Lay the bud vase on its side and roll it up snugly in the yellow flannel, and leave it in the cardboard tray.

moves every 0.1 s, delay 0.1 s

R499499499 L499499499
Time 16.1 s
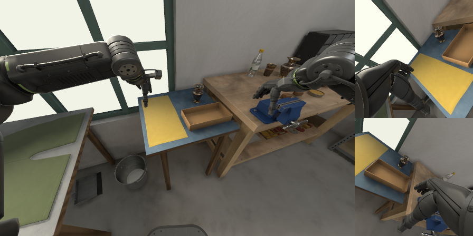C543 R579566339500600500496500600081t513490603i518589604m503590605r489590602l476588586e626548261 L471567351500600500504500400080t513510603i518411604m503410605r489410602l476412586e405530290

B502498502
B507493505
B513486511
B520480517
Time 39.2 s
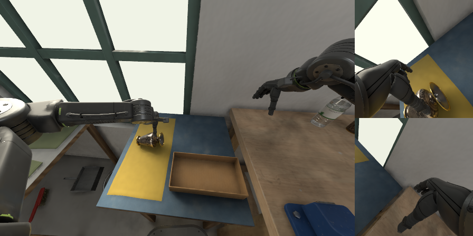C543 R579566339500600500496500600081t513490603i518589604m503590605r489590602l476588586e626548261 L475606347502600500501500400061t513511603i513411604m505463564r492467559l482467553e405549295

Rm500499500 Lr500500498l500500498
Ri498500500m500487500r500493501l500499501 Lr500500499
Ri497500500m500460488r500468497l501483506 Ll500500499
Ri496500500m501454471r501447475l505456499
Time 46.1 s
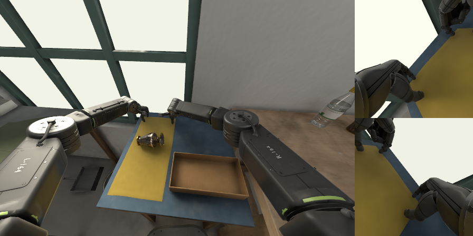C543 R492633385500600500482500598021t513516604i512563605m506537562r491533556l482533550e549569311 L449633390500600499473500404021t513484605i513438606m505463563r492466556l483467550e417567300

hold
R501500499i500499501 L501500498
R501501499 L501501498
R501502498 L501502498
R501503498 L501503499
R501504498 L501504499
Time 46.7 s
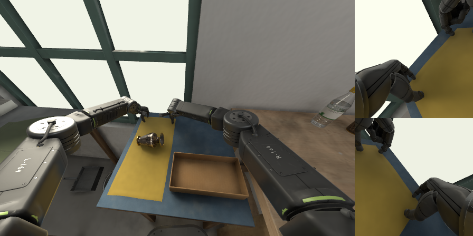C543 R492633385500600500482500598021t513516604i512563606m506537562r491533556l482533550e549569311 L449633390500600500473500404021t513484605i512438606m505463563r492466556l483467550e417567300

hold
R501503499 L501503499
hold
Rt500504501i500494500 Lt500493500i501505500
hold
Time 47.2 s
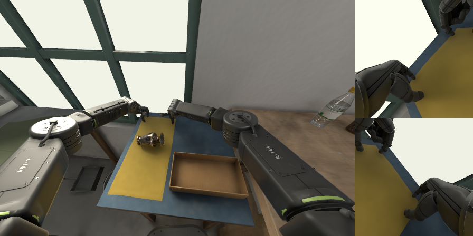C543 R492633386500600500482500598021t513516604i512563606m506537562r491533556l482533550e549570312 L449633390500600500473500404021t513484605i512438605m505463563r492466556l483467550e418568301

Rt500505500i500493500 Li500506500
Rt500506500i501493500 Lt500493500i500506500
Rt500507499i501493499 L500502499i500506500
Ri501492500 Lt500494500i500506500
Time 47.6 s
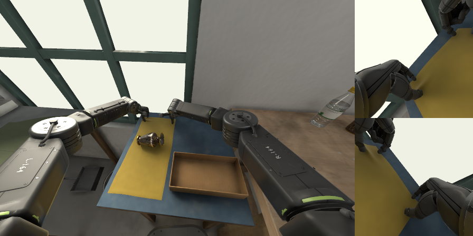C543 R492633386500600500482500598015t513520605i512558606m506537562r491533556l482533550e549570312 L450633390500600500473500404014t512479605i512442606m505464562r492466556l483467550e418568301

Rt500505500i501493500 L499503499t500493499i500507499
Ri501494500 Lt500493499i501507499
Rt500504500i500496499 Lt500493499i501506500
Rt500505500 Li500504500
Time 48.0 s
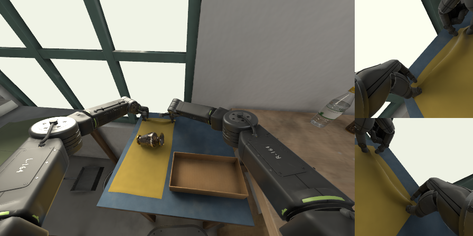C543 R492633386500600500482500598006t513526605i513552606m506537562r491533556l482533550e549570312 L450633390500600500473500404005t512474605i513449605m505464562r492466556l483467550e417568301

R501503498t500506499 Lt500494499i500505500
Lt500495500i501506500
Rt500505500 Lt500495500
L499503498t500495500i501507499
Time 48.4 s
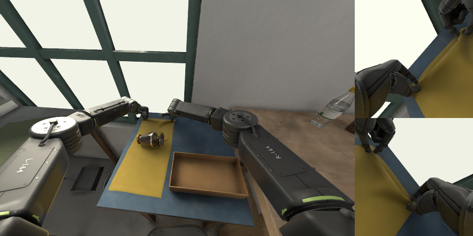C543 R492633386500600500482500598000t513531604i513551606m506537562r491533556l482533550e549570312 L450633390501600500473500404000t513469605i513453606m505464562r492466556l483467550e417568301

Rt500504500 Lt500493500i501508498
R501503499t500506500 Li500504499
Lt501490496i502512496m500500499r500500499l500500499
Rt499506499 L500503499t501482493i503519492m500500497r500500497l500500498
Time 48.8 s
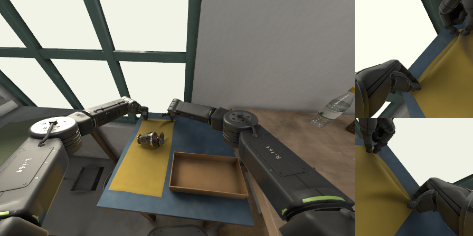C543 R492633386500600500482500598000t513534605i513550605m506537562r491533556l482533550e549570312 L450633390500600500473500404000t513467606i514454606m505464562r492466556l483467550e417568301

Rt500506498i501495499 Lt502477490i505524488
Rt501512495i502489496m500500498r500500498l501500498 Li504524489m500500497l500500498
Rt502517492i503483493m500500497 Lm500500497r500500498l500500498
Rt502519492i503483493r500500497 L499503499i504520490r500500498
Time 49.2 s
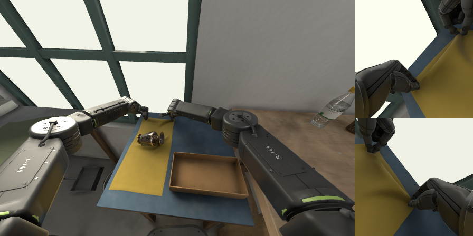C543 R492633386500600500482500598000t513537605i513549605m506537562r491533555l482533550e549570312 L450633390500600500473500404000t511464605i514459605m505463559r492466553l482467548e417568301

Rm500500497l501500498 Lm500500497r500500498l501500498
Rr500500498 Lr500500498
Rm500500497r500500498l500500498 Lm500500498r500500498l500499498
Rr500500498l500500498 Lt505479492m500500498r500500498l500500498
Rm500500497r500500498 Lm500500498r500499498l500500498
Rr500500498l500500498 Lm500499498l500499499
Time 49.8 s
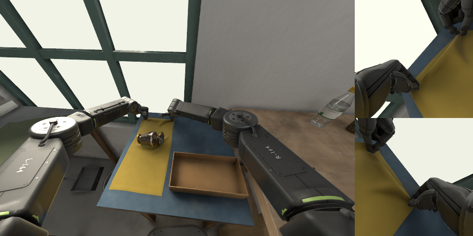C543 R492633386500600500482500598000t513538605i514549605m506537556r492533551l482533546e548570312 L450633390500600500473500404000t509464605i515460605m505463554r492467549l482467544e417568301

R500498496m500500498r500500498 L498497497501500500500
R499488492501501500500m500500498r500501498l500501498 L497488493r499499499
R499484490 L497484491l500499499
R499486492m500501498r500501499 L498486492501500500500
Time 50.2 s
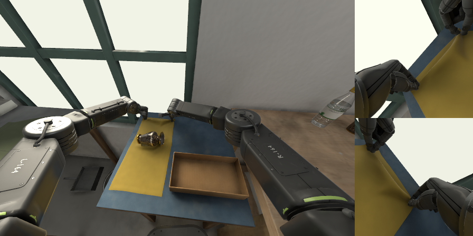C543 R492631384500600500483500599000t513538605i514549605m506537554r492534549l482534544e550569311 L449631388500600500473500404000t508463605i515460604m505462553r492465548l482466544e416567299

Rr500501499l500501499 Lr500499499
R501498498
Rr500501499
Lt506502501i499495502m500501503r500500502l500501502
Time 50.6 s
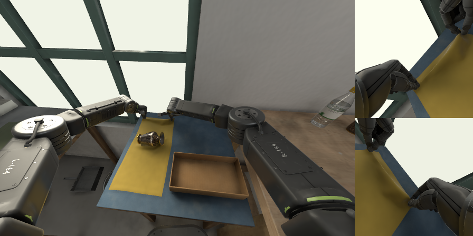C543 R491629383500600501483499599000t513538605i514549605m506538552r492535548l482535543e552567312 L449629387500600501473501404000t507461604i515463603m505462553r491464547l482465543e412564298

Rr500501499 Lm500501505r500501505l501502504
Lm500501506r500501506l501502505
R500492495 L501492495t506494498i500504499r500501504
R499474486501501500500 L500474486501500500500t506497499i500501500
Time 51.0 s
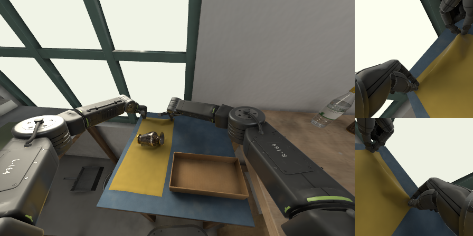C543 R491629383500600501483499599000t513538605i514549605m506538552r492536547l482535543e552567312 L449629387500600501473501404000t507464605i514459605m505463558r492466552l482467547e412565298

R498456477502501500500 L500457477502500500500t505497499m500500501
R498447469503501500500 L499447470503499500500t505500500i500498501e468469481
R498448464503501499500 L498448464503499500500t505500500i501497501m500500502r500500501l500500501
R497454458502502499500 L497454459503500500500r500500502
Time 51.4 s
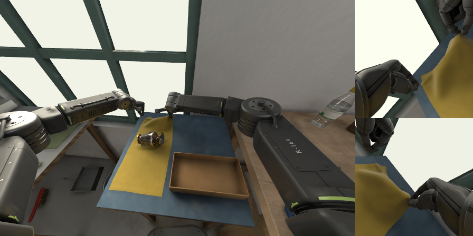C543 R491614375500600504484496599000t513538605i514549605m506538552r492536547l482535543e559559312 L449614380500600504473504404000t507464604i515460605m505463560r492466553l482467548e404557294

R495462452502502500500e511468498 L496463452502500500500t505495499i501502499m500500501r500500501
R494472446503502500500e507459496 L495472446502500499500m500500498r500500499l500500499
R494483441503502500500e499452494 L494482442502499499500t504496499r500500498
R495496438503503499500e490454493 L494494439503500499500m500500497r500500498l500500498
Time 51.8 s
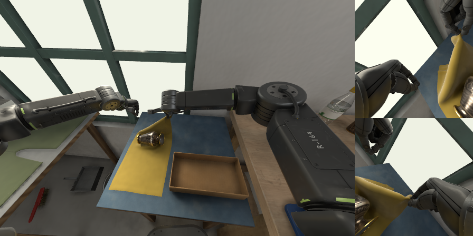C543 R489602358500600509487491599000t513538605i514549605m506538552r492536547l482535543e564547311 L447602363501600508474508404000t508463604i516460604m505463560r492466554l482467548e392550283

R495509440503503499500e482464494 L494507440503500499500r500500498l500499498
R495522444503503499500e473475496 L495521444504500499500
R496534451504504499500e463485498 L495533451504499500500t503497499i500501500
R497545459506505499500e454496499 L497544459506499499500i501501500
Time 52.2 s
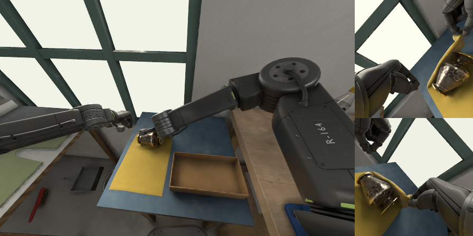C543 R487605338501599514490487599000t513538605i514549605m506538552r492536547l482535543e559533310 L445605343501599514475514404000t508463604i516460604m505463558r492466551l482466546e381552268

R499546468507505500500t501516492i502484493m500500501r499501500e454508500 L498546467506499499500t503499499i501500500
R499536475506503500500t500506496i501492496m500500503r500499501l500500502e465516501 L499537473506499499500t503505500i500495501m500500501r500500501l500500501
R500523481504502500500t500492499i500502499m500499505r500499504l501498506e479517502 L499524479t503514501i499487502m500500504r500500502
R500511488t499485500i499508501m500499505r500499505l500498504e491512502 L501513487502500500500t503516501i499482502m500500505
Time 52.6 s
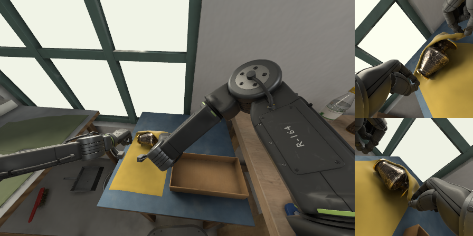C543 R486620327502598522495479598000t513536604i513549604m506538554r492535547l482535544e545534310 L444620332502598521476521405000t509465603i517457605m505463558r492466552l482466547e378560260

R501505493t499484500i499509501r500499505e496506501 L501506493i499487500r500500502l500500501
R500502497t499490501r500500502l500500501 Li499493499m500500501r500500502l500500501
R500501498t500496500i500502500m499500502r500500502 L500501498t500502500i498498499l500500501
R500501498r500500502l501500501 Li498500500l500500501
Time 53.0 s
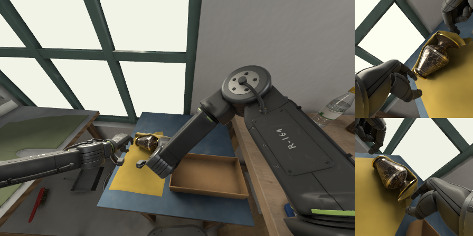C543 R486623325502597522496478597013t512522604i513557605m506537558r492534552l482533547e542537310 L444623329502597522476522405014t511479604i515442606m505463562r492466554l481466548e377561258

R501500497t500501500m500500502l500500501 L501500497t500499500r500500501l501501502
R502499495m500500502r500500502l500500501e495497498 L501499496t501499500i499501500
R502496492t500495500i500505500l500500501e495492497 L500497493
R502491487499499500500t500494500m500500502l500500501e496487496 L497492488
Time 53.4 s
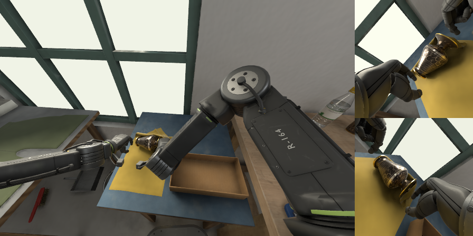C543 R486623324502597522496478597012t512522604i513557605m505537561r492534555l482533549e541537310 L443623329502597522476522405013t512479604i513442606m505464562r492466555l482467550e377561257

R502485483496498500500e505485497 L496486484497500500500t500505501i499495500
R501480483490494500500i500502500l501500501e515479496 L496480483491501501500i499494500
R501481486487492500500e521478496 L498480486487502502500t500505500
R500487492490494500500e515484497 L500486491489502502500
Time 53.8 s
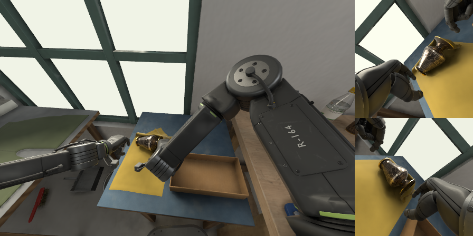C543 R486618319501599515492485598021t512516604i513562605m505537562r492534555l482533550e542532309 L442618324502599516476516404019t512483605i513438606m505464562r492466556l482467550e375559253

Re506492498 Lt501501500i500500499
hold
hold
hold
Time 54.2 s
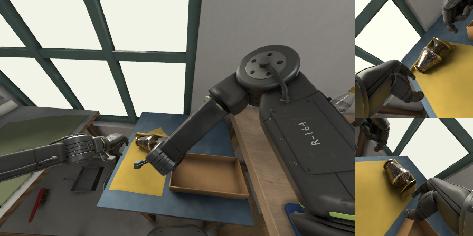C543 R486615317501600509488491599021t512516604i513562605m505537562r492534555l482533550e545528308 L442616322501600509474509404021t513484605i513437605m505464562r492466556l482467550e375557252

R502504505499501501500t501502500i500499500 L504487511497507501500t500503500i500497501
R503508510497502501500t501507499i501494499m500500499r500500499l500500499 L507475523494514501500
R503511514497503501500t501502500i500498500m500500501r500499500l500499500 L513470534493518501500i500498500
R502511515497503500500t500505499i500495499m500500499l500499500 L519475538494519501500
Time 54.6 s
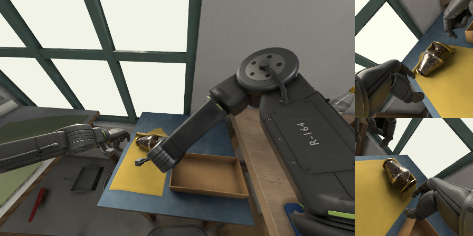C543 R486617320501600507489493599016t513520604i513559605m505537562r492534555l482533549e546529308 L443611327500600504464504407025t513487605i513435606m505464562r492466556l482467550e376555256

R502511515497503500500t499498501i499502501m500500501l500500501 L527485542497520501500
R502511514497503501500 L533494545499520500500e528492550
R502510514497503501500 L536499547500520500500e534495552
R502510512497503501500t500499500 L537502547501519500500e537498549
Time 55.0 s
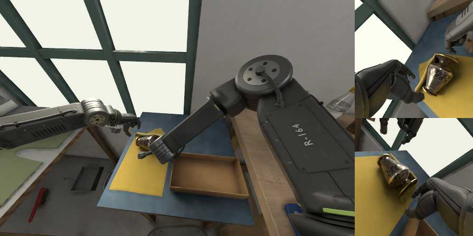C543 R486622325501600503493497600017t512519605i513561606m505537563r492533555l482533550e547532309 L452606342500600499442499418025t513487605i513435605m505464562r492466556l482467550e383551271

R501510510 L535507544501518500500
R501509507499502501500e504515504 L531512538501516500500
R500508504e505517505 L524521527501513500500
R500509501e505518505 L518529518501509500500
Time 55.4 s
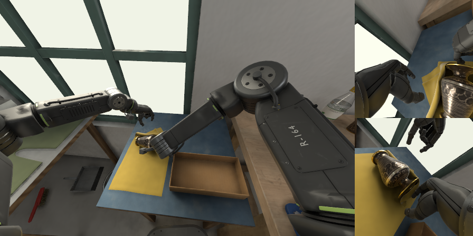C543 R486625328500600500496500600018t512518605i513561606m505537563r492533555l482533550e548535310 L464608358500600499426499433025t513487605i513435605m505464562r492466556l482467550e396551287

R500509500500500500500e501514503 L513536511501506500500
R500509500e499511502 L511538508501504500500
R500509501 L508537505501504500500
R499508501 L507534503
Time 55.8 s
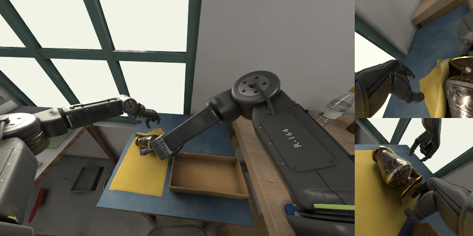C543 R486629329500600500497500600018t512518605i513561606m505537563r492533555l482533550e549541311 L469621363500600499420499439025t513487605i513435605m505464562r492466556l482467550e403558293

R500508500 L504528501
R500508500 L502523499
L501514498
hold
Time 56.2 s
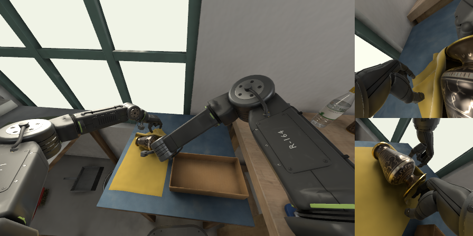C543 R486632329500600500497500600018t512518605i513561606m505537563r492533555l482533550e548543312 L470631363500600499419500441025t513487605i513435605m505464562r492466556l482467550e406565295

hold
hold
Rt500503500i500495500
Rt500506500i500493500
Ri500493500
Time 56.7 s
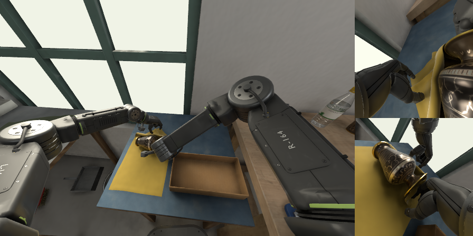C543 R486632329500600500497500600015t512520605i513559606m505537563r492533555l482533550e548544312 L470632363500600500420500441025t513487605i513435605m505464562r492466556l482467550e407566295

Rt500505500i500493500
Rt500504500i501493500
Rt500505500i501493500
Rt500505500i501493500
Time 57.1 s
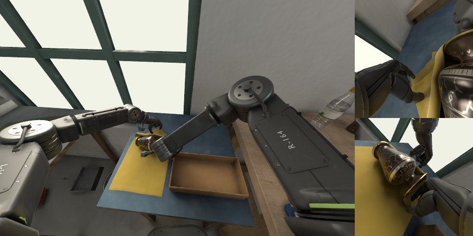C543 R486632329500600500497500600005t512526605i513550606m505537563r492533555l482533550e548544312 L470632363500600500420500441025t513487605i513435605m505464562r492466556l482467550e407566295

Rt500505500i501493499
Rt500505500i501493498
Rt500505500i501494498
Rt500506500
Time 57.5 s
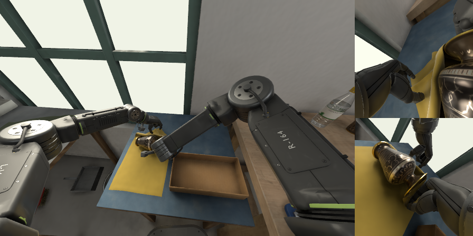C543 R486632329500600500497500600000t513531605i514542605m505537563r492533555l482533550e548544312 L470632363500600500420500441025t513487605i513435605m505464562r492466556l482467550e407566295

Rt500507500
Rt500508499
Rt500508498
hold
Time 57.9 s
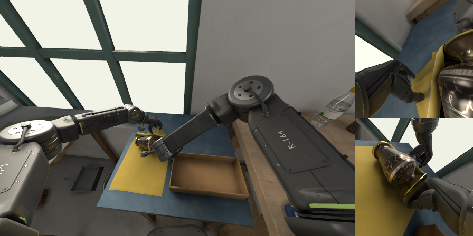C543 R486632329500600500497500600000t512535606i514544605m505537563r492533555l482533550e548544312 L470632363500600500420500441025t513487605i513435605m505464562r492466556l482467550e407566295

Rt501509498i500498499
Rt502515495i501491496m500500498r500501499l500500498
Rt503522492i503484493m500500497r500500497
Rt504523491i504481492l501500498
Rt504522491m500500497l501500498
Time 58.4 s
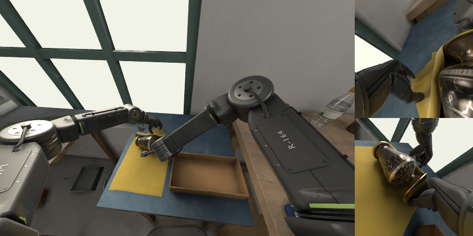C543 R486632329500600500497500600000t511538605i514545606m505537561r492534554l482533549e548544312 L470632363500600500420500441025t513487605i513435605m505464562r492466556l482467550e407566295

Ri504481491r500500498l501500498
Ri504481491m500500497r500500498l500500498
Rr500500498l500500498
Rr500500498l500500498
Rm500500497r500500498
Rr500501498l500501498
hold
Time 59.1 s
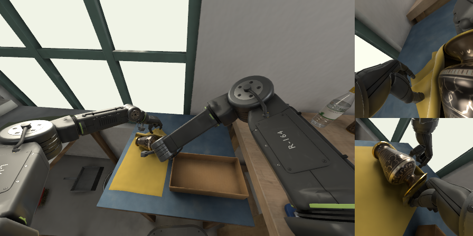C543 R486632329500600500497500600000t509539604i514543605m505539558r492533549l482533545e548544312 L470632363500600500420500441025t513487605i513435605m505464562r492466556l482467550e407566295

Rm500500498r500501499
Rm500500498r499501499l500501499
Rm500500498
Rm500500498
Rr500501499
hold
Rr500501499
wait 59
R502494498500503500500t506517493i503485493m500499499r500500501
R503489497500507500500t505502499i501497498m500499501r500500503l500500502
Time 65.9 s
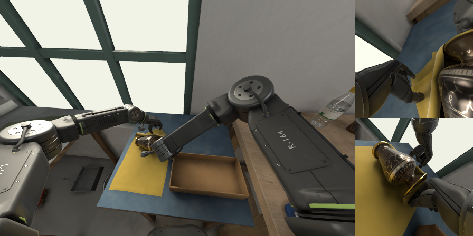C543 R486632329500600500497500600000t509539604i514543605m505540555r491536547l482535543e548544312 L470632363500600500420500441025t513487605i513435605m505464562r492466556l482467550e407566295

R503487497500512500500t504485500i499512500m500498503r500498507l501498506
R501489497500515500500t504481500i499516500m500496506r500499505
R500492497500517500500t502482499m500497505l500499502e486496498
R498494496500518500500t500489500m500499503r500500502l500500502
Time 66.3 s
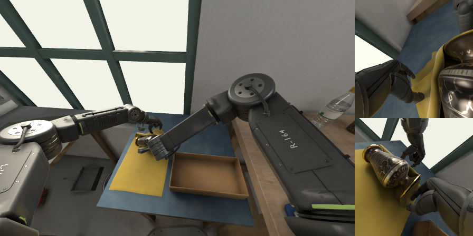C543 R486628329500600500512500599008t513525605i513555605m505536560r492534553l482533548e547542312 L470632363500600500420500441025t513487605i513435605m505464562r492466556l482467550e407566295

R498494497500519500500
R498494496500519500500m500501501
R499495497500519500500r500500501l500500501e482496496
R498495497500517500500e478491494
